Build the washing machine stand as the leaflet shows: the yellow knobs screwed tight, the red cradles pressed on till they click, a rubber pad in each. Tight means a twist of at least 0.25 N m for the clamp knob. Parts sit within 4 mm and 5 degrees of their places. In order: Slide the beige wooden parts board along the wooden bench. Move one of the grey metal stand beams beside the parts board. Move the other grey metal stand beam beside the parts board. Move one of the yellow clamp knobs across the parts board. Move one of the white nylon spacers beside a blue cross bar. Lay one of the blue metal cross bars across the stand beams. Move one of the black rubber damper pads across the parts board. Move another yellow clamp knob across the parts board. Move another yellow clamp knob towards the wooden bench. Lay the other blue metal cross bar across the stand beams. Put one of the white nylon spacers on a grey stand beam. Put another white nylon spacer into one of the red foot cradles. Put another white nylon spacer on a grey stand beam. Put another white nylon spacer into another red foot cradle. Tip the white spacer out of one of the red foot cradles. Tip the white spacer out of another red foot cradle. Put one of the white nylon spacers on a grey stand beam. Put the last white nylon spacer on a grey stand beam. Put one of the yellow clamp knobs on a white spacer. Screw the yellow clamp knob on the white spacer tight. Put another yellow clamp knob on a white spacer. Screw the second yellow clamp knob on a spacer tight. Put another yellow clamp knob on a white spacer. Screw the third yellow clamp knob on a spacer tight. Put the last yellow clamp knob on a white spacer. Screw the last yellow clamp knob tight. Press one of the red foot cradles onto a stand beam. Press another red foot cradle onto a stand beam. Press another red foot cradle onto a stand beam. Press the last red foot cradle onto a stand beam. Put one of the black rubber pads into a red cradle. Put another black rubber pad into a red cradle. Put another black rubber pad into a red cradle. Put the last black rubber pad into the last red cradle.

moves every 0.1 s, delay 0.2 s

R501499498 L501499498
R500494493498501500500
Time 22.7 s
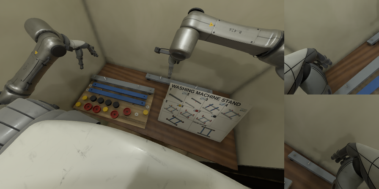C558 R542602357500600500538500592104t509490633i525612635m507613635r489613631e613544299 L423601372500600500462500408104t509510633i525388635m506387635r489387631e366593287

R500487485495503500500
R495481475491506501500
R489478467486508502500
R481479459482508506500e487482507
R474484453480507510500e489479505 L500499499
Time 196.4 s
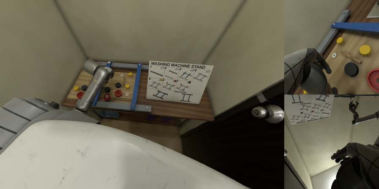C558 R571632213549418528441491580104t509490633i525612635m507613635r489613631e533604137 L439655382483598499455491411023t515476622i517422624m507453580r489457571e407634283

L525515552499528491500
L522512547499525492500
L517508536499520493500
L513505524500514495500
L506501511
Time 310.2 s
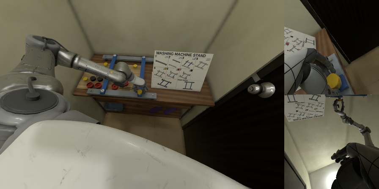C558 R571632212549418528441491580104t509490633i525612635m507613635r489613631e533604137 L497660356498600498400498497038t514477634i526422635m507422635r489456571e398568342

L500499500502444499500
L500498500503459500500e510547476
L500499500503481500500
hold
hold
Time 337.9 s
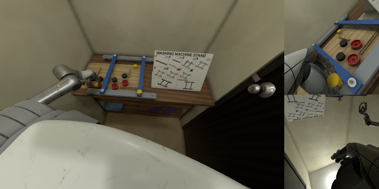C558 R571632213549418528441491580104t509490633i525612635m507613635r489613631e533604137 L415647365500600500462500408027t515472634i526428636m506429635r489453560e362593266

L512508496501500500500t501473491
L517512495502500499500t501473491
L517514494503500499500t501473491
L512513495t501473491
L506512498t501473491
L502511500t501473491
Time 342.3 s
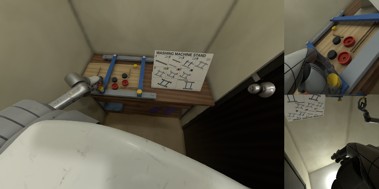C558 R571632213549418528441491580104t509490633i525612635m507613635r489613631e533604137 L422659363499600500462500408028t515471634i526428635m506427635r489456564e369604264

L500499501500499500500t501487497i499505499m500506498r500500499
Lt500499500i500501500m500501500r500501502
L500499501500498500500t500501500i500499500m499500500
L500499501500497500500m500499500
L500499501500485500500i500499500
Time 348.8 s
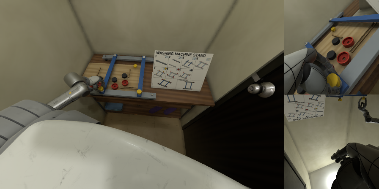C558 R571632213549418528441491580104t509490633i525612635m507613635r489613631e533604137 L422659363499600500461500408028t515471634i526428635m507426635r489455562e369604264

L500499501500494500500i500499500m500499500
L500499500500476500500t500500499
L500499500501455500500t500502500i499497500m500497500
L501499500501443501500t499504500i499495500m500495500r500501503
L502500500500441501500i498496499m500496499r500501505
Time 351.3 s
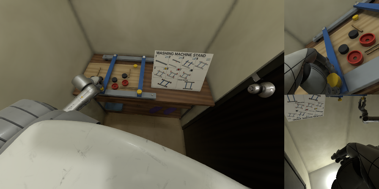C558 R571632213549417528441491580104t509490633i525612635m507613635r489613631e533604138 L422659364498600500492499400028t515471634i526428635m507428635r489457567e379616262

Lt502472491i498515496m500513496r500499497
Lt502474492i498513497m500512496r500499497
Lt501481495i498510498m500509497
L501499500500499499500t500493499i500504499m500503499r500500501
Lt500500499i501500500m500500499
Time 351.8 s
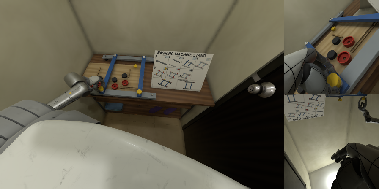C558 R571632213549418528441491580104t509490633i525612635m507613635r489613631e533604137 L422659363499600500462500408028t515472634i526427636m506428635r489455562e369604264

L501499500500498500500t500500499i501499500m500499500
L501499500500494501500
L501499500500475501500t500499500i500499500m500499500
L501499500500455500500t500502500i500497499m500497499
L502499500501444500500t499504500i499496499m500496499r500501503
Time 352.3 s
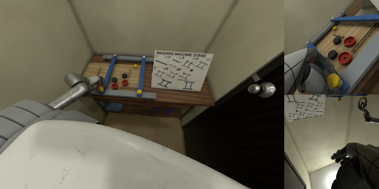C558 R571632213549418528441491580104t509490633i525612635m507613635r489613631e533604137 L422659363499600500466500406032t515474634i527426636m506426635r489455563e370606264

L502500500501441501500m500497500r500501505
L502501500500441501500t500501500i499499500r500501506e573547523
L503500500499445501500t500499500
L503500500499464502500r500500503
L502500500
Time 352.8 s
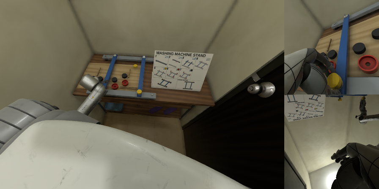C558 R571632213550418528441491580104t509490633i525612635m507613635r489613631e533604137 L421659363501600501554500416040t514478634i526422635m506422635r489457568e401633264

hold
hold
hold
hold
Lt500497500i500502500m501503500
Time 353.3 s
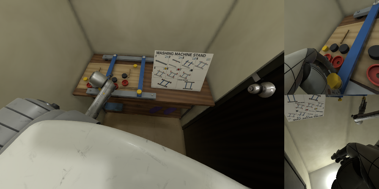C558 R571632213550418528441491580104t509490633i525612635m507613635r489613631e533604137 L422659363499600500577501437038t514477634i525422635m506422635r489457571e412638270

L500499500500501500500t501496500i500504500m501504500
L500499500500502500500m500504500
L500499500500507500500t501496500i500504500m500505500
L501500500500525500500t500495499i500501500m500502499
L500500500500545500500t501481495i499508498m500508497r500500498e443472476
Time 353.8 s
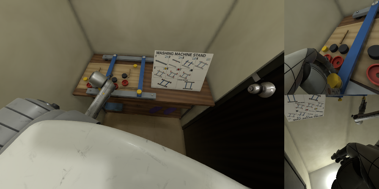C558 R571632213550418528441491580104t509490633i525612635m507613635r489613631e533604137 L422659363499600500576501435033t515474634i526425635m507425635r489457571e412638269

L500499499500556500500t503467489i498514496m499514494r500500497
L499499499500559499500t505459482i498518494m499519492r500500497
L499499500500559499500t504460483r500500497
L499499501500555499500t504459483i498519494m499521492r500500497
L499498501500535499500t504460483i497519494r500500497
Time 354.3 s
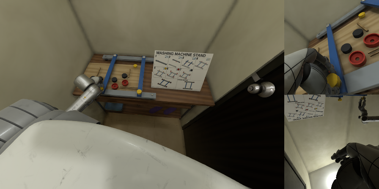C558 R571632213549418528441491580104t509490633i525612635m507613635r489613631e533604138 L422659363498600500502500400027t515471633i526428635m506427635r489457568e386623262

Lt504463485i497517495m500519493r500499497
Lt503467487i497515495m500517493r500499497
L500499501501500499500t502470489i498513496m500515494r500499497
Lt502473491i498512497m499514495r500499497
Lt502474492i499511497m500513496
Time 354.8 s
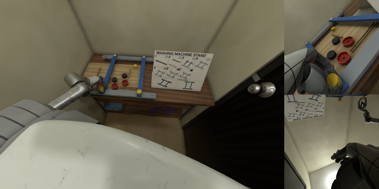C558 R571632213549418528441491580104t509490633i525612635m507613635r489613631e533604137 L422659363499600500462500408028t515471634i525428635m507427635r489456563e369604264

Lt501481495i499508498m500510497
L500499501500499500500t500493499i499503499m500504499r500500501
L501499501499498500500t500500499i499500500m499500500
L500499501499497500500t500500499i500499500m500499500
L500499501500494500500
L500500500501476501500t500499500i500499500m500499500
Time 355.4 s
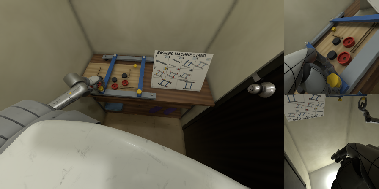C558 R571632213550418528441491580104t509490633i525612635m507613635r489613631e533604137 L422659363499600500462500407030t515473634i526427635m506426636r489455562e369604264

L501500500500455501500t500502500i500497499m500497499
L502499500500443500500t499503500i499496499m500496499
L502499500500441500500e571556510
L502500500500441501500t500502500i500498500m500499500r500501503
L502500500500445502500i500501501m500501501r500501505
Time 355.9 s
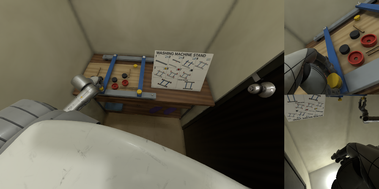C558 R571632213550418528441491580104t509490633i525612635m507613635r489613631e533604137 L421659363500600500515500401036t514476634i526424635m507423635r489455562e387624261

L503500500500464502500t500500501i500501501r500501506
Lr500501506
Lt500499500
L500500500499500501500
Lr500500501
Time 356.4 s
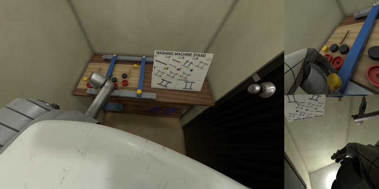C558 R571632213550418528441491580104t509490633i525612635m507613635r489613631e532604137 L421659363500600501578501437039t514477634i525423635m507422636r489456569e412639268

L501499500
Lt500499500i500502500m500502500
L501499500500501500500t501496500i500505500m500506500
L501500500500502500500e494498499
L501500500500502500500t501496500i501500500m500501499
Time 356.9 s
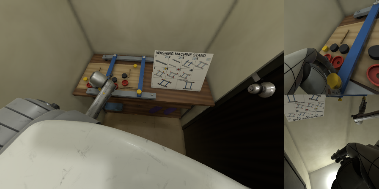C558 R571632213550418528441491580104t509490633i525612635m507613635r489613631e533604137 L422659363499600500578501437037t514476634i525423635m507423636r489457571e413639269

L501500500500506500500t500501500i500501500m500502499
L501500500500525500500t501485497i499509498m500509497r500500499
L500499500500545500500t503470490i498518495m500517494r500500497
L500499499500556500500t505458483i497522493m499522491e429458476
L500499499500559499500t505459482i497520493r500500497
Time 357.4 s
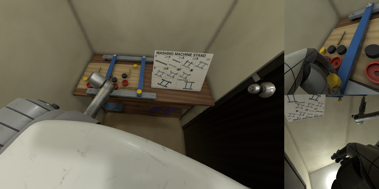C558 R571632213550418528441491580104t509490633i525612635m507613635r489613631e533604137 L421659363499600500567501426031t515473634i526426636m506426635r489457571e407636267

L500499499500559499500t505460483i497520493r500500497
L500499500500555499500t504463485i497520494m501519493r500500497
L500498500500535499500t503467487i497518494m501517493r500499497
L500498500500514499500t503470489i497516495m501515494r500499497
Lt502474492i498514496m500514495r500499497
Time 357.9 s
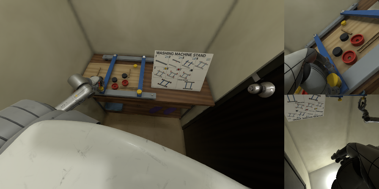C558 R571632213549418528441491580104t509490633i525612635m507613635r489613631e533604138 L422659364498600500473500404028t515471634i526428635m505428635r489457566e372609263

Lt501479494i498512497m500511496r500499497
Lt500487497i499507498m500507498
L501499500500499500500t500495499i499502499m500503499r500500501
L501499500500498500500t500499500i499500500m501500500r500501502
L500499500500498500500t500500499i500499500m500499500
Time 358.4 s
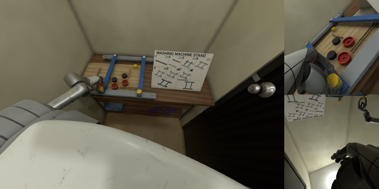C558 R571632213549418528441491580104t509490633i525612635m507613635r489613631e533604137 L422659363499600500461500408029t515472634i526427636m506427636r489455561e368603264

L500499500500494500500
L501500500500476500500t500500499i500499500m500499500
L502500500500455500500t500502500i500497500m500497500
L502499500500444500500t499505501i500496500m500496500r500500503
L503499501500441501500i500497500m500498500r500501505
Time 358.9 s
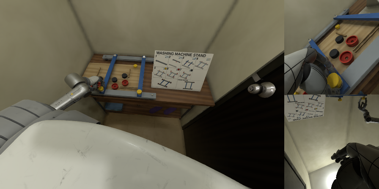C558 R571632213549418528441491580104t509490633i525612635m507613635r489613631e533604137 L421659363500600500476500403033t515474633i526425636m506425636r489456563e373609262

L502500501500441502500t500501501i500499500r500501506
L502500501500445502500t500499500i500501500r500500505e568535529
L503500500500464502500
hold
L500500499499497501500t500499500
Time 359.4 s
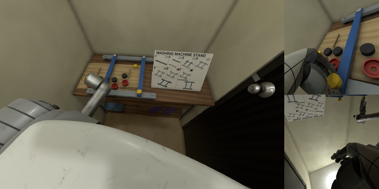C558 R571632213550418528441491580104t509490633i525612635m507613635r489613631e533604137 L421659363501600501569500427040t514478635i526422636m506422636r489457570e407637267

hold
hold
L501499500500501501500t500498500i500502500m501503500
L501499500500502501500t501495500i500506500m501506500
L501499500500503500500t501494500m500506500
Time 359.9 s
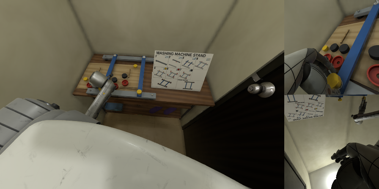C558 R571632213549418528441491580104t509490633i525612635m507613635r489613631e533604137 L422659363500600500578500437038t514476634i526422636m506422636r489456571e412638270

L500499500500506500500t500498500i500506500m500502500
L500500500500525500500t501484496i499507498m499508497r500500499
L500500500500545500500t503470489i498513495m499515493r500500497e443472476
L500499499500556500500t504464487i498514495m499517493
L499499499500559499500t503467488i498513496m500515494r500500497
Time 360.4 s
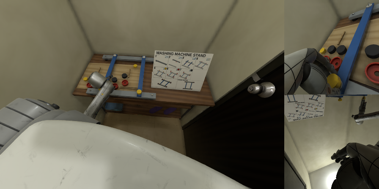C558 R571632213550418528441491580104t509490633i525612635m507613635r489613631e533604137 L421659364499600500567501426030t514474635i526428636m507427636r489456571e407636267

L499499500500559499500t503467488r500500497
L499499500500555499500t503469489r500500497
L499498501500535499500t502471490i498512497m500514495r500499497
L500498501500514499500t502473491i498511497m500513495r500499497
Lt502475492i498510497m500512495r500499497
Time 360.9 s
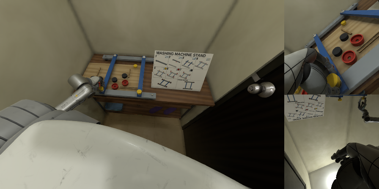C558 R571632213549418528441491580104t509490633i525612635m507613635r489613631e533604138 L422660363498600500473500404028t515472634i526429635m506427635r489456566e372609263

Lt501477493i498509498r500499497
Lt501483495i499507498m500509497
L500499501500499500500t500494499i500502499m500503499r500500501
L500499501500498500500t500501500i500500499m499500500r500501502
L500499501500498500500i500499500m500499500
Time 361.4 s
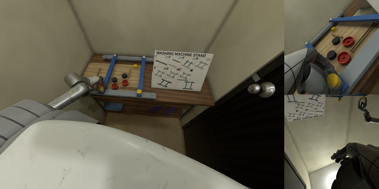C558 R571632213549418528441491580104t509490633i525612635m507613635r489613631e533604137 L422659363499600500461500408029t515472634i526428635m507427635r489454561e368604265

L501499500500494500500m500499500
L501499500500475500500t500500499i500499501m500499500
L501499500500455500500t500502500i500497500m500497500
L501499500500444501500t499504500i499496500m500496500
L502500500500441501500i499496500
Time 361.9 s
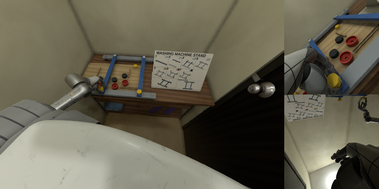C558 R571632213549418528441491580104t509490633i525612635m507613635r489613631e533604137 L422659363500600500476500403033t514475634i526426635m507425636r489455563e373610262

L503500501500441501500t500501500i500499500m500499500r500501503
L503500500500445502500r500501506e567535529
L503500500499464502500t500499500r500501506
Lt500499500r500500505
Lt500499500m500501500
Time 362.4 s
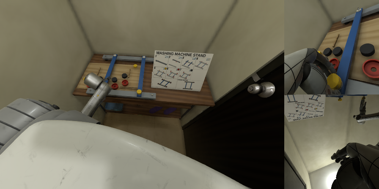C558 R571632213550418528441491580104t509490633i525612635m507613635r489613631e533604137 L421659363501600501569500428040t514478634i526422635m507421636r489456566e408637267

L500499499500500501500
hold
hold
L501500500500501500500t500498500i500502500m500502500
L500499500500502500500t501495500i500505500m500506500
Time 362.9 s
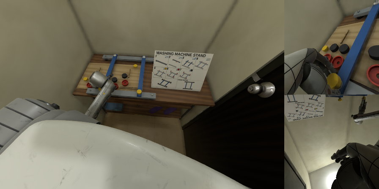C558 R571632213549418528441491580104t509490633i525612635m507613635r489613631e533604137 L422659363500600500578501437038t514477634i526423635m507422636r489456571e412638270

L500499500500502500500
L500499500500506500500t501496500i500505500m500501499
L501500500500525500500t500493499i499504499m500505498
L501500500500545500500t502477493i498511497m500512495r500500498e444472476
L500499499500556500500t504462485i497518494m499519492r500500497
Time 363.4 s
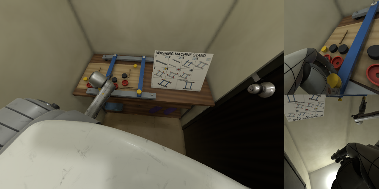C558 R571632213550418528441491580104t509490633i525612635m507613635r489613631e533604137 L421659363499600500575501433032t515474634i526426636m507426636r489456571e410638269

L500499499500559500500t505460483i498519494m499519492r500500497
L500499500500559499500t504461483i498520493m499520492r500500497
L500499500500555499500t504462484r500500497
L500498500500535499500t503465486i497518494m500518493r500500497
L501498500500514499500t503468488i497516495m500515494r500499497
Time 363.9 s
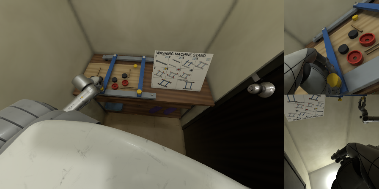C558 R571632213549418528441491580104t509490633i525612635m507613635r489613631e533604138 L422660364498600500492500400028t515471634i526428635m506428635r489456567e379616262

Lt502472490i498514496m500514495r500499497
Lt502474491i498513496m500513495r500499497
Lt501475492m500512496
Lt501477493i498512497m500511496r500499498
L501499500500499500500t500488497i499506498m500506498r500499500
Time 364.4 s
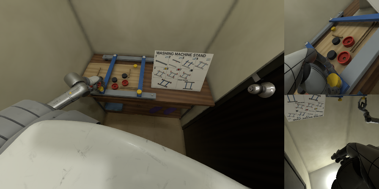C558 R571632213549418528441491580104t509490633i525612635m507613635r489613631e533604137 L422659363499600500461500408028t515472634i526428635m506428635r489455562e368603264

Lt500499500i501500500m500501500r500500501
L501499500500498500500t500500499i500499500m500499500
L501499500500498500500t500500499r500501501
L501499500500486500500t500500499i500499500m500499500
L501500500500465500500i500499500
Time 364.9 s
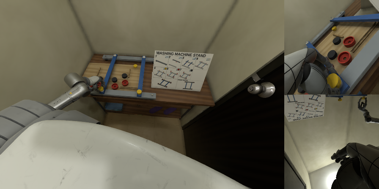C558 R571632213549418528441491580104t509490633i525612635m507613635r489613631e533604137 L422659363499600500463500407032t515474634i526426635m506426636r489455562e369604264

L501500500500448500500t499503500i500496500m500496500
L502499500500441501500t499504501m500497500
L503499501500441501500e572552517
L503500501500441501500t500501500r500501502
L502500500500453502500t500499500i500501500r500501505
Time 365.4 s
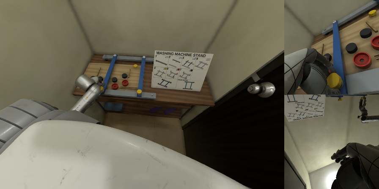C558 R571632213550418528441491580104t509490633i525612635m507613635r489613631e533604138 L421659364501600500535500406039t514478634i526422635m506423636r489455562e390626261

L502500499499475502500t500498500m501500500r500501506
Lr500500506
hold
hold
L501499500r500500501
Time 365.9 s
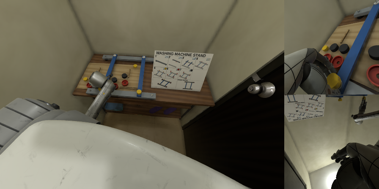C558 R571632213550418528441491580104t509490633i525612635m507613635r489613631e533604137 L421659363500600500578500437038t514477634i526423635m507423636r489457570e412638269

Lt500499500i500502500m500502500
L501499500500501500500t501495500i500505500m500505500
L500500500500502500500m500506500
L500500500500503500500t501495500i500502500m500501500
L501500500500506500500t500493498i499504499m500504498
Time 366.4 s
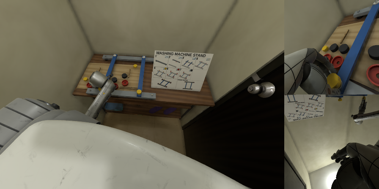C558 R571632213550418528441491580104t509490633i525612635m507613635r489613631e533604137 L421659363500600500577500436033t515474634i526425636m507425636r489456571e412638270

L501500500500525500500t502477493i498511497m499512495r500500498e467487486
L500500500500545500500t504463486i497519494m499519492r500500497
L499499499500556500500t505459482i498520493m499521491r500500497e428457476
L499499499500558499500t505459482r500500497
L499499500500559499500t504460483r500500497
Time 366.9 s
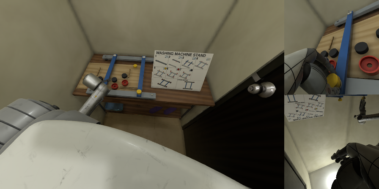C558 R571632213550418528441491580104t509490633i525612635m507613635r489613631e533604137 L421659364499600499543500410028t515471634i525429635m506427635r489456569e400633265

L500499500500555499500t504463484i497517494m500519492r500500497
L500498501501535499500t503466487i497515495m500517493r500499497
L500498501501514499500t502470489i497513496m500516494r500499497
Lt502472491i497512497m499514495r500499497
Lt502474491i498511497r500499497
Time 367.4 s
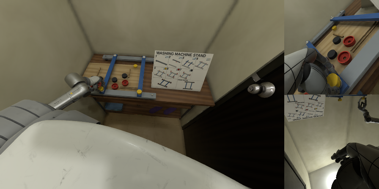C558 R571632213549418528441491580104t509490633i525612635m507613635r489613631e533604137 L422660363499600500462500407027t515471634i526429635m507427635r489456564e369604264

Lt501481495i499509498m500510497r500499499
L500499501500499500500t500493499i500503499m500504499r500500501
L500499501500498500500t500501500i500500499m501500500r500501502
L500499501500498500500i500499500m500499500
L500499501500494500500
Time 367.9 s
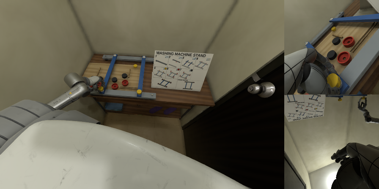C558 R571632213549418528441491580104t509490633i525612635m507613635r489613631e533604137 L422659363499600500462500407030t515473634i526428635m507426636r489455562e368603264

L501500500500475500500t500500499i500499500m500499499
L501500500500455500500t500502500i499497500m500497500
L502499500500444500500t500503500i499496500m500495500
L502499500500441501500i499497500m500497500
L502500501500441502500i500499500m500499500r500501503e573547523
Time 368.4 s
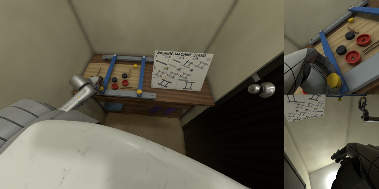C558 R571632213550418528441491580104t509490633i525612635m507613635r489613631e533604137 L421659363500600500505500400035t514475634i526424635m507423635r489456563e379616261

L503500501500445502500m500502500r500501506
L503500500500464502500r500501506
Lt500499500m500501500r500500505
hold
hold
